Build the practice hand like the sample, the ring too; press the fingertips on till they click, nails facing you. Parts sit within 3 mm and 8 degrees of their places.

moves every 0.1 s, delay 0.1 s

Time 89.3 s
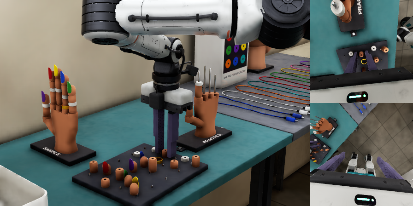C519 R613554535500600500600500490128e685499518 L509633534500600500573500432030e480536471

hold
hold
hold
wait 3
L500492500
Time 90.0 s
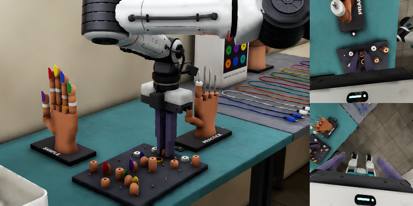C519 R613554535500600500600500490128e685499518 L509633534500600500573500432018e480536471

L500483500
L502471503e499508491
L505460507
L511455514
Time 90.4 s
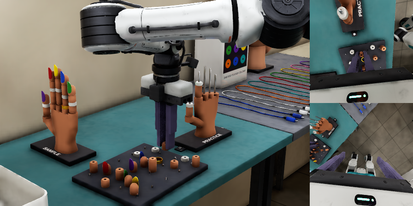C519 R613554535500600500600500490128e685499518 L509625534500600501573501432018e479540467

L515454521
L518455525
L519457528
L520458528
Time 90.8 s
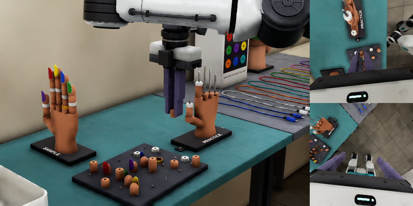C519 R613554535500600500600500490128e685499518 L516606542499600500573500432018e481527476

L520459528e517464528
L521460529e519469527
L521464530
L520476529
